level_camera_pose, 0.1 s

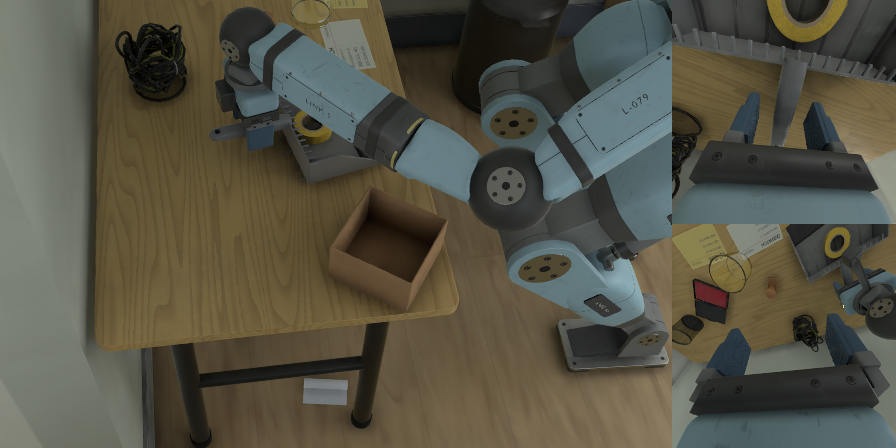R -31 713 1045, 0 100 0, 1 0 -100, 94. L -79 959 867, 0 100 0, 37 0 -93, 56. Camera 1011, 4 81 58, 100 -5 0
R492678511500600500501500400094 L480740467500600500537500407056

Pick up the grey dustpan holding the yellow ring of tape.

L480743467500600500537500407050
